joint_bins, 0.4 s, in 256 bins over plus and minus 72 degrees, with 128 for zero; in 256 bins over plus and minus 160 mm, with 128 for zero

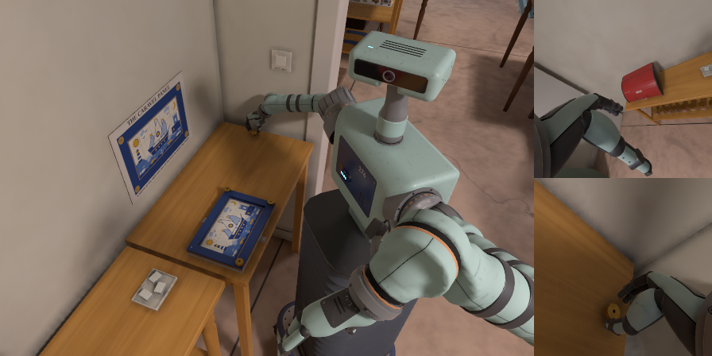R joints -33 49 31 73 65 -44 26, 127 -753 30, 0 0 -100, 57 -82 0, 38, tips 12 14 105, 18 65 105, 4 65 106. L joints -13 114 55 95 140 -106 55, 376 413 576, 0 0 -100, -100 0 0, 81, tips 13 10 103, 18 -89 104, 3 -90 105. Torso joints 331. Base. Camera 511 601 1092, -23 -68 -70, -95 31 0

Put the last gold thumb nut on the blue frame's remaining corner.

131 127 126 123 127 131 124 122 128 128 128 128 128 128 128 128 128 128 128 128 128 128 128 128 255 128 128 128 128 128 128 128 128 128 128 128 128 128
